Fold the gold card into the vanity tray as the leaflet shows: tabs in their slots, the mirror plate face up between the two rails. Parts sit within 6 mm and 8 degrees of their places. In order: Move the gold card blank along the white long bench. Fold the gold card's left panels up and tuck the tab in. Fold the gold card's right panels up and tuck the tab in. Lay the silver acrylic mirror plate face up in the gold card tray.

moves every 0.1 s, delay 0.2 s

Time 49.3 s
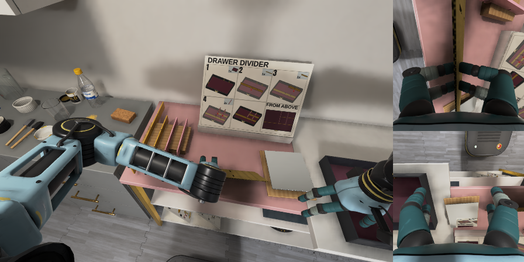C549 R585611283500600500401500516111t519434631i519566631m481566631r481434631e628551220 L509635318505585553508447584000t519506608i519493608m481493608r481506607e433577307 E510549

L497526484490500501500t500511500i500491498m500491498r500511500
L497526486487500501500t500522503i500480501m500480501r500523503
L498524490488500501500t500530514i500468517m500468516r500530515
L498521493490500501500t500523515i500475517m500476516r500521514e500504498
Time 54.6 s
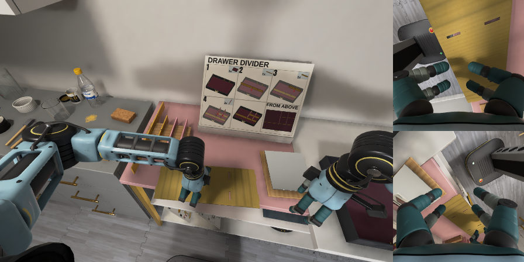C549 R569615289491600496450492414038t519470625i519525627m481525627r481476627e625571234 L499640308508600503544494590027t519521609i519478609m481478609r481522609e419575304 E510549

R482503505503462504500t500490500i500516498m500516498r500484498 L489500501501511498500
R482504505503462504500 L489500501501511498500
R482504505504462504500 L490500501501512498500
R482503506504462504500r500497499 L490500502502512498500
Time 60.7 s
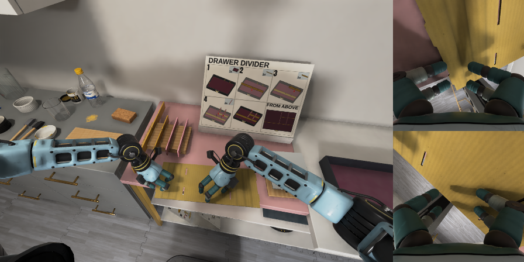C549 R514648309471593479576536554061t519459625i519537624m481538624r481460625e588596271 L467654317534593489587464466031t519521609i519474610m481478609r481522609e391568287 E510549

Ri500511502 L503494499516501491500i500507498
Ri500511502m500511502 L504495499519499489500i500509498
Ri500512502m500511502 L504495499521497489500i500509497
R500510498 L506496500519492491500i500510496
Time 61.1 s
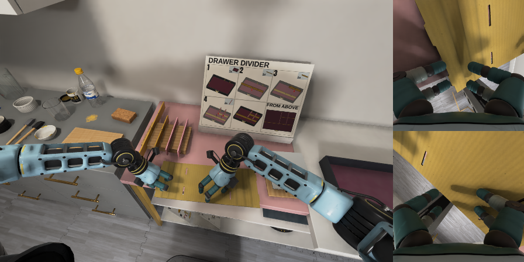C549 R514648309471593479576536554062t519459625i519538625m481539625r481460625e588596271 L467652317542590506584463461030t519521609i519474611m481478609r481522609e387567281 E510549

Ri500512502m500511502 L508496500516487492500i500510496
Rm500511502 L509497500510482495500
Ri500512501 L510497501505479497500i500509496
Ri500513501m500512502 L510498502500477499500
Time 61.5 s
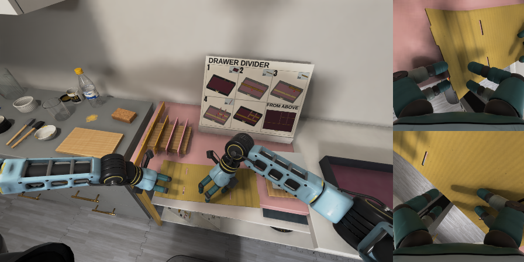C549 R514648309471593479576536554063t519459625i519539625m481539625r481460625e588596271 L468651318546585526587463466028t519521609i519477610m481478609r481522609e384567275 E510549

L509498503497476499500
L506499504496476500500
Ri500513501 L501500505496476501500i500508497
L498501505494477502500
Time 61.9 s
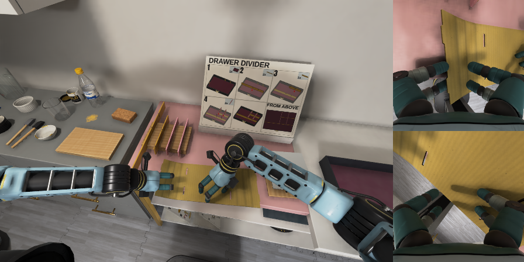C549 R514648309471593479576536554063t519459625i519539625m481540625r481460625e588596271 L470650319538585537592462491026t519521609i519479609m481478609r481522609e385570276 E510549

Ri500514501m500512501 L497501505491478501500
Rm500513501 L497501504487480501500i500503499
L499501504484484501500i500500499e509500514
L506500503481490504500i500496501
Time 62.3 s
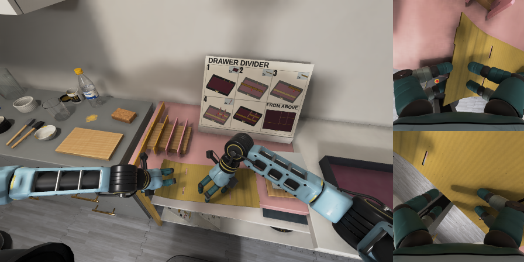C549 R514648309471593479576536554063t519459625i519539625m481540625r481460625e588596271 L468651320526590536591465522020t519521609i519485607m481477610r481522609e387573278 E510549

Ri500515500m500513501 L515499502481497507500i500494502m500502499
Rm500513501 L526494503485502510500
Rm500513501 L535490506490504510500i500496502
L542490511494504509500
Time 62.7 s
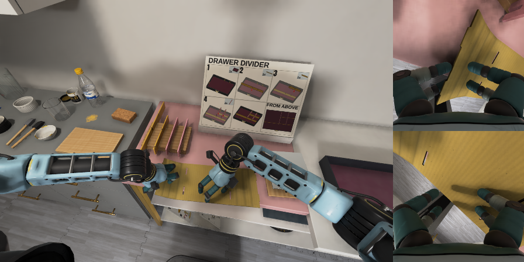C549 R514648309471593479576536554064t519459625i519540625m481540625r481460625e588596271 L471651321519596520591475533025t519521609i519480608m481477610r481522609e393574286 E510549

L544492514497503506500m500504498
L534495511
L520498506m500505498
Rm500513501 Lm500506497
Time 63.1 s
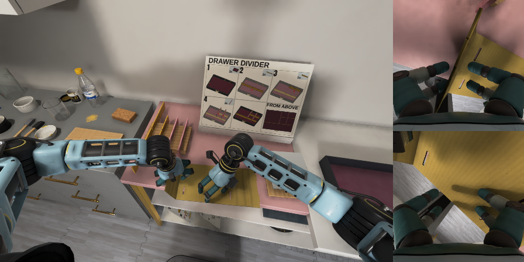C549 R514648309471593479576536554064t519459625i519540625m481540625r481460625e588596271 L484648324512598514594484530026t519521609i519478609m481476610r481522609e406578296 E510549

hold
Lm500506497
hold
hold
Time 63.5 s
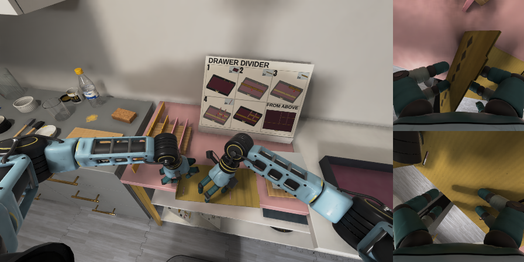C549 R514648309471593479576536554064t519459625i519540625m481540625r481460625e588596271 L486648325512598514594484530026t519521609i519478609m481477609r481522609e407578297 E510549

Lm500505498
hold
L492501498500501500500
Ri500515501 L474503492501501498500
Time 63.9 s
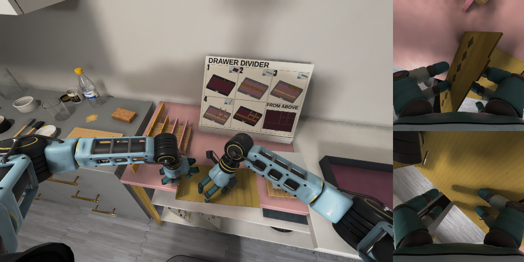C549 R514648309471593479576536554064t519459625i519540625m481540625r481460625e588596271 L485648325512598514594484530026t519521609i519478609m481479609r481522609e407578297 E510549

L459507489501501496500
L454511489501500496500m500502499
L462512492500499499500m500499500
Rm500514501 L477511497498499503500m500497501
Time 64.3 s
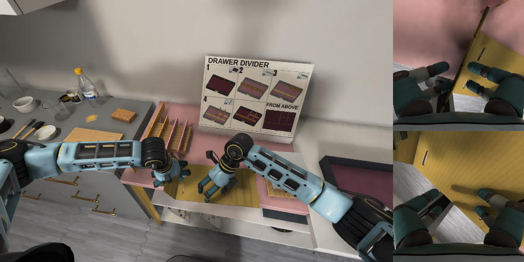C549 R514648309471593479576536554064t519459625i519540625m481540625r481460625e588596271 L473650321516597516594480529027t519521609i519478609m481482607r481522609e397576290 E510549

L490510500494499507500m500496502
Ri500515500 L498509501488500511500
L500507501486500516500
L501506500486500519500e533505528
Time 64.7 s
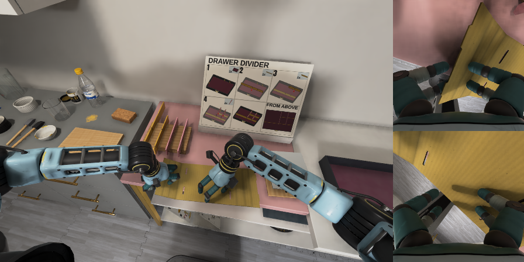C549 R514648309471593479576536554064t519459625i519540625m481540625r481460625e588596271 L468653320510599510594487530027t519522609i519478609m481478610r481522609e395575289 E510549

L502506500488499520500t500501501e535505527
L502505500490498519500t500500501i500502499m500500499r500498499e535507523
L503505499491496515500t500499500i500505497m500504497r500495497
Ri500516500 L505504499492493510500t500497499i500508496m500508495r500492496
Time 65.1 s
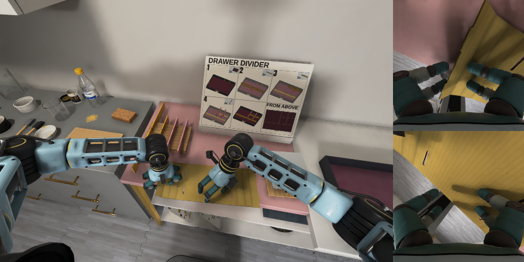C549 R514648309471593479576536554064t519459625i519540625m481540625r481460625e588596271 L468655320490599497594511532025t519520607i519478609m481475612r481521609e405577297 E510549

L507503499494490506500
L508502500496488504500r500496499
L510501499t500500501i500500501m500505497r500501501
L514500499500497502500t500501501i500497502m500503498r500503502
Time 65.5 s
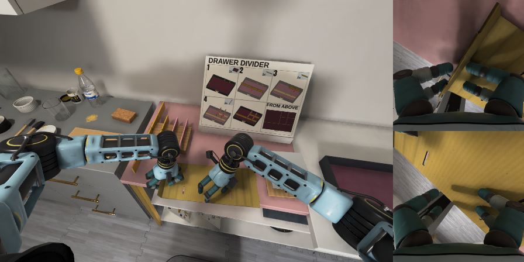C549 R514648309471593479576536554065t519459625i519541625m481541625r481460625e588596271 L469655320482598488589522541015t519518607i519486606m481475611r481514605e412579300 E510549

L516500499501505501500t500502501m500502498r500504502
Rm500513502 L517500498503512500500i500497502m500502499
Ri500515500 L515500498503518499500t500502501i500497501m500502499r500503501
L513500497503521498500t500503502i500495502m500505498r500504502
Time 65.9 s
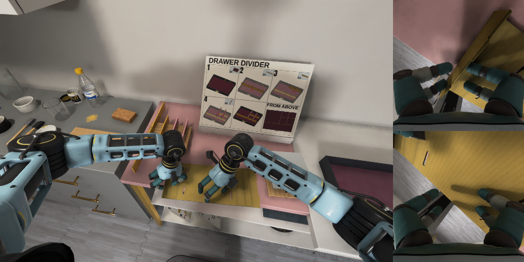C549 R514648309471593479576536554065t519459625i519541625m481541625r481460625e588596271 L473655319480598490590522537019t519519608i519483607m481473611r481517607e415580301 E510549

L506500498502521494500i500496501m500507497
L498500500502519489500t500502501m500508496
L491500502502515484500m500509496
L488501503502512480500m500509496
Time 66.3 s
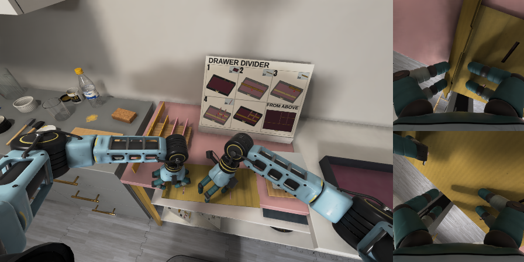C549 R514648309471593479576536554065t519459625i519541625m481541625r481460625e588596271 L474654319485599497598516515026t519522609i519479609m481474611r481521609e413579300 E510549

L491502503502510478500
L498502503501508477500m500505498
L506501502500507480500
L513501502500506485500m500500501
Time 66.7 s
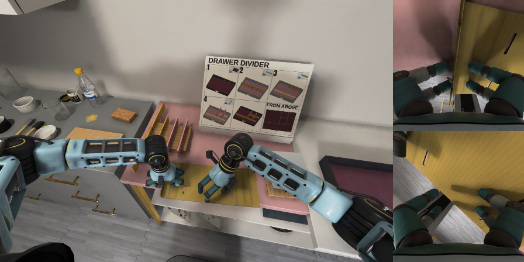C549 R514648309471593479576536554065t519459625i519541625m481541625r481460625e588596271 L472655320512599500599488501027t519522609i519479609m481482607r481521609e400576293 E510549

L514501502500503494500m500499501
L511502503500497506500m500498501
L506502503500492514500m500497501
L502501504500489519500m500497501
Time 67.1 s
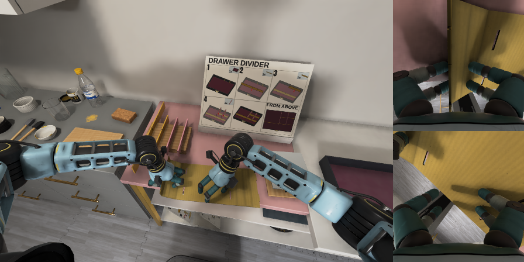C549 R514648309471593479576536554065t519459625i519541625m481541625r481460625e588596271 L475655320519598499598481498027t519522609i519479609m481481608r481521609e399576292 E510549

L499500504499488521500
Ri500514500m500513501 L498500505498487522500t500499500m500499500
L498500505496486522500
L499500506495485522500m500502499
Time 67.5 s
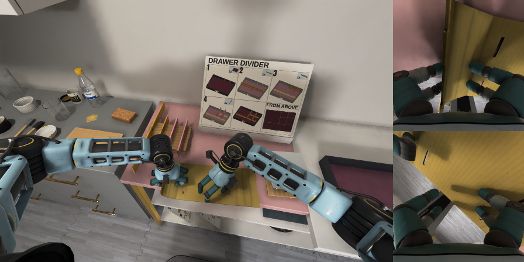C549 R513648310471593479576536555065t519459625i519541625m481541625r481460625e587596272 L475654321494600499599506512028t519523608i519479609m481476610r481521609e407578298 E510549

L500501505493484519500
L501502505493483516500t500498502m500506497
L503503505493482511500m500507496
L505504505493481507500t500498503m500509495
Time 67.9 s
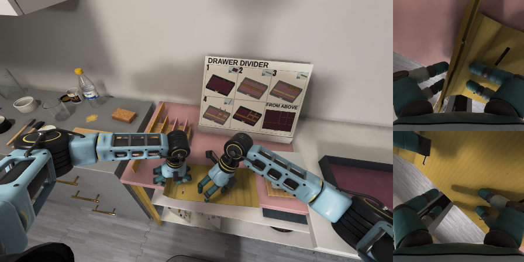C549 R513648310471593479575536555065t519459625i519541625m481540625r481460625e587596272 L475653322477597492594524525028t518522607i519479609m481473612r481521609e418580304 E510549

Ri500514501 L506505504494482503500m500510494
L506506504495483501500m500511493
L505506503497486500500t500501504m500512492
Ri500513501 L503505503t500503504m500513492
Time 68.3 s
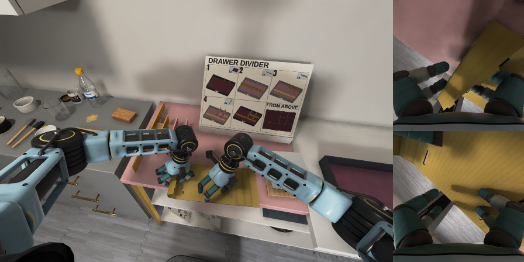C549 R514648310471593479576536555065t519459625i519541625m481541625r481460625e588596272 L478653322476595482587530540024t518519607i519479609m481472612r481521609e423581305 E510549

Lt500504505m500513492
Lt501505505m500514492
Lt501506505m500514492
Lt501507504m500514492
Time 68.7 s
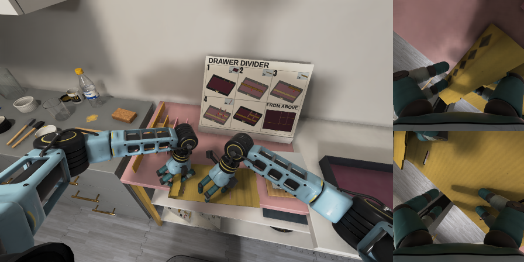C549 R514648310471593479576536555065t519459625i519541625m481541625r481460625e588596272 L478653322477595480584530546023t518518608i519479609m481475610r481521609e424581304 E510549

Lm500513492
Ri500512501 Lt499508504
Rm500512501 Lt499508504
Lt500508504
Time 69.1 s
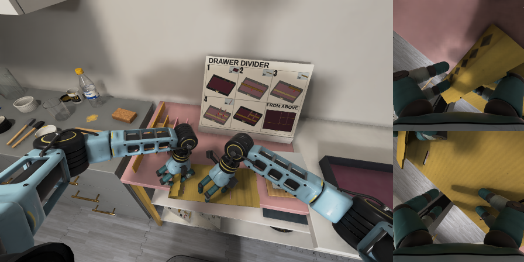C549 R514648310471593480576536554065t519459625i519541625m481541625r481460625e588596272 L478654322477595480584530546024t519519609i519479609m481479608r481521609e424582304 E510549

hold
Lt500508503m500509495
Lt499508503m500508496
Ri500511500
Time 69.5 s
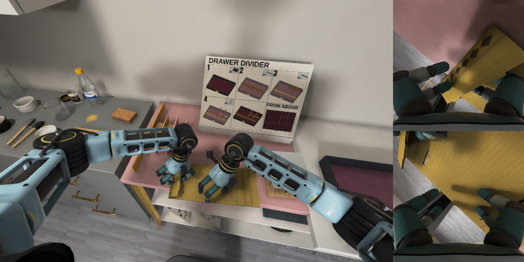C549 R514648310471593480576536554065t519459625i519541625m481541625r481460625e588596271 L478653322477595480583530546026t520521610i519479609m481481607r481521609e424582304 E510549

Lm500507497
L502501503500501499500t500513505i500494503m500501502r500506503
Rm500511501 L499495508503506495500t500524510i500486509m500494508r500514509
Ri500511501 L494490512506512491500t500526510m500491510
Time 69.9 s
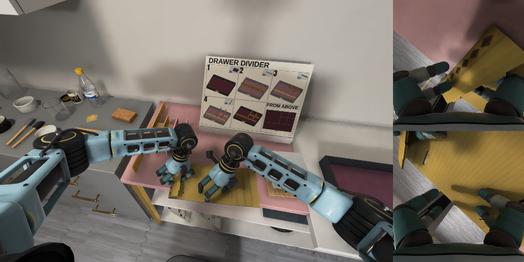C549 R514648310471593479576536554065t519459625i519541625m481541625r481460625e588596271 L478653322478595480584529546032t519525611i519476610m481480608r481524611e423581304 E510549

Ri500511501 L487493514508516489500t500524508m500487511
L485500513509517487500t500518504m500487508
L491506510508517486500m500490504
Rm500513501 L500509507507518485500t500507498m500496499
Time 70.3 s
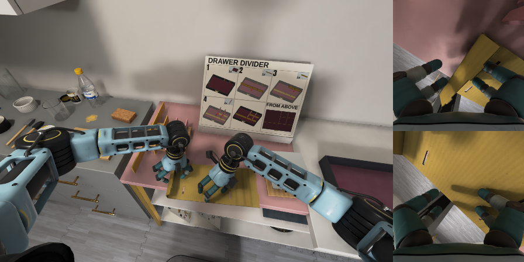C549 R514648309471593479576536554064t519459625i519540625m481540625r481460625e588596271 L475651326487599491593515534062t519543622i519465618m481468619r481535618e414578301 E510549

L510507504506518485500t500504497
L516504501504518484500t500502497
L518499500503518483500t500502497
L519495499502518483500t500496497
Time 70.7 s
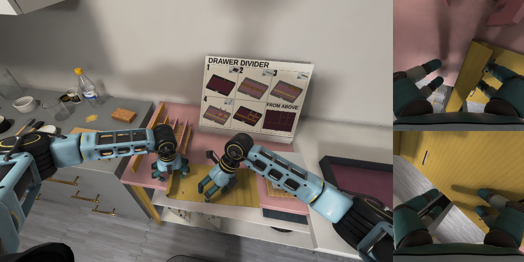C549 R514648309471593479576536554064t519459625i519540625m481540625r481460625e588596271 L477653328504600500599496515061t519542621i519465618m481464619r481535618e408578298 E510549

Rm500514501 L518491500502517483500t500495497
Ri500513501 L517488502502517483500
L515486504505516483500e488493494
L515485505509515484500
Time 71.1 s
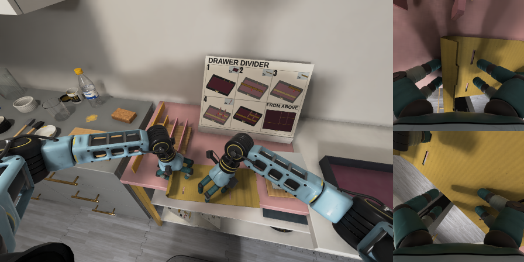C549 R514648309471593479576536554064t519459625i519540625m481540625r481460625e588596271 L483650327523597500597477494055t519536618i519465618m481464618r481535618e404578295 E510549

L517487504512515488500
Rm500514501 L519490503514516492500
L519495500515516496500
L517499497516516499500
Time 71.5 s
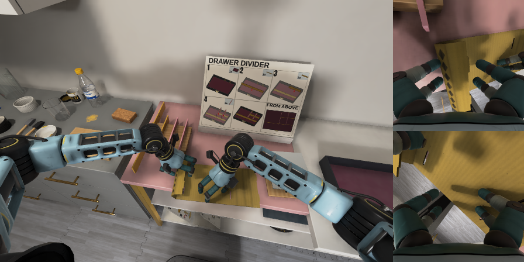C549 R514648309471593479576536554065t519459625i519541625m481541625r481460625e588596271 L489645329539592507589465470056t519535618i519463619m481464618r481535618e401576294 E510549

L512502496515517501500i500502499
L507503495515517502500i500503499
L502504496514517503500
L498504497514515503500i500502499
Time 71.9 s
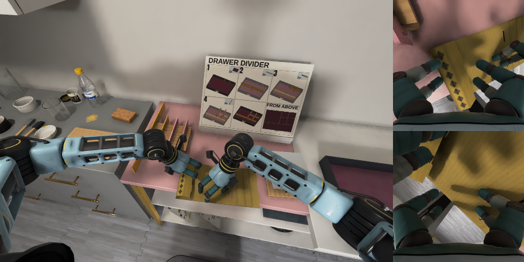C549 R514648309471593479576536554065t519459625i519541625m481540625r481460625e588596271 L493645328540590516581474447055t519535618i519464618m481464618r481535618e402577294 E510549

Ri500511501 L496505498514514505500
L495505499513513506500
L497506500511511509500
L499507500510509511500
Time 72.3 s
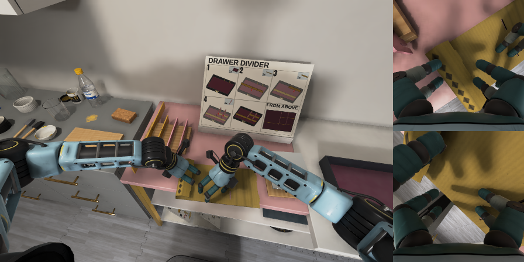C549 R514648309471593479576536554065t519459625i519541625m481540625r481460625e588596271 L491646327538589523573486433053t519535618i519466617m481464618r481535618e400576293 E510549

L501507500509506513500i500500501
L502507500508503513500i500499501
L502505501505501509500
Ri500511502
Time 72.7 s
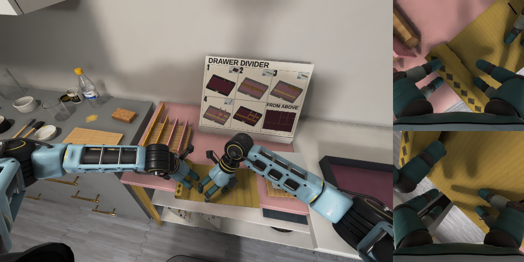C549 R514648309471593479576536554065t519459625i519541625m481540625r481460625e588596271 L490648327528591531568504427054t519535618i519465617m481464618r481535618e403578295 E510549

L501502501
Li500499501
hold
hold
L500504503506499499500t500495497i500505496m500506496r500495496
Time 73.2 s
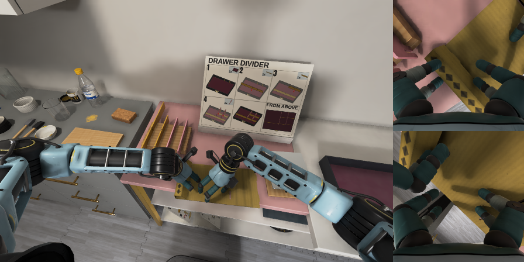C549 R514648309471593480576536554065t519459625i519541625m481540625r481460625e588596271 L490648327524591533567509427054t519535618i519465618m481464618r481535618e405578296 E510549

L501506504512499498500t500493495i500507495m500508494r500493494
Ri500510501 L501506504512501498500t500497498i500502499m500503499r500499500
Rm500515501 L502504502508503499500t500498501i500504501m500505501r500495501
L501502501504503500500t500495501i500510499m500511499r500490499
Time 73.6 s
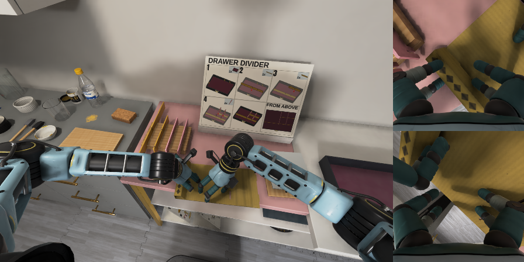C549 R514648309471593480576536554065t519459625i519541625m481540625r481460625e588596271 L490650328525587542568515428044t519530614i519470614m481469615r481531615e404580294 E510549

Lt500492498i500514496m500515496r500485495
L501502501t500492497i500514495m500516494r500484494
Lt500495498
Lt500505499i500492500m500500496r500501497
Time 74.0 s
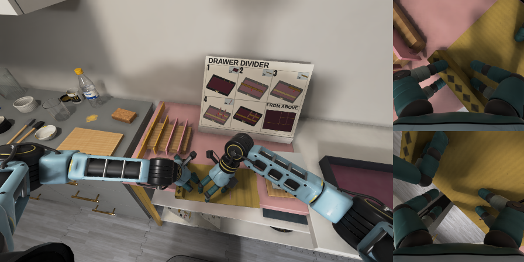C549 R514648309471593480576536554065t519459625i519541625m481540625r481460625e588596271 L490650329526586544566517427027t519523614i519480613m481472616r481527616e404580294 E510549

Li500487501r500504497
Li500484501m500499496r500505497
Li500488500r500503497
Li500497500m500501497r500501499
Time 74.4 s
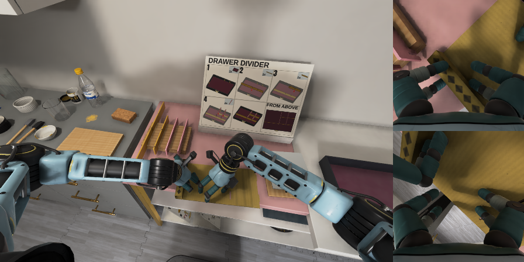C549 R514648309471593479576536554065t519459625i519541625m481540625r481460625e588596271 L490650328526586544566517427040t519528613i519472612m481471613r481528612e404580294 E510549

L502500500499501501500i500499500r500501500
L502501500i500499500r500501501
L502501500498502502500i500499500
L502501500497502502500i500500501r500501501
L501501500497502502500i500500501
